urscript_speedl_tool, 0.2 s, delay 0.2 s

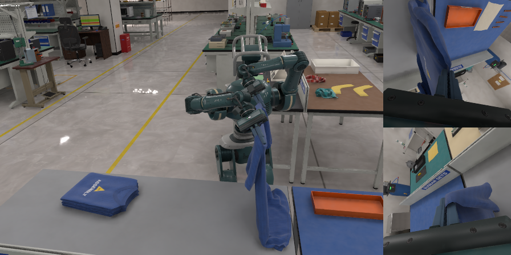R 247 583 1134, 29 62 -73, -81 57 16, 3. L 324 579 1516, 39 70 -60, 80 -57 -15, 2. Base. Camera 1875, -2 41 91, 100 4 0

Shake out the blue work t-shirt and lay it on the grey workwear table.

speedl(in_tool([-0.015, 0.127, 0.020, -0.31, -0.07, -0.28]), a=5) # right
rq_move(255) # right
speedl(in_tool([0.011, -0.129, 0.025, 0.37, 0.11, -0.19]), a=5) # left
rq_move(255) # left
set_base([0.000, 0.000, 0.00])
